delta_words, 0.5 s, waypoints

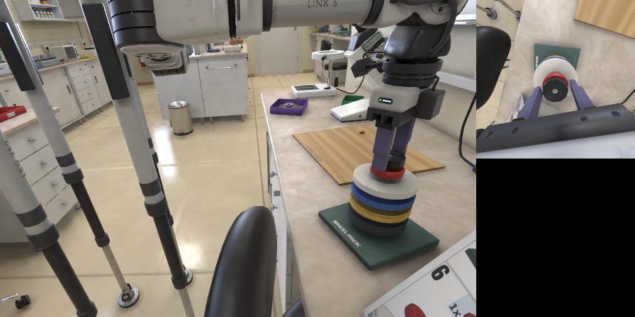R 237 212 371, 0 100 0, 80 0 60, 54. Base. Camera 1140, -4 47 88, 100 8 0

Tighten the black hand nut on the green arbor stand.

R down 1 ccw 61 B500500500
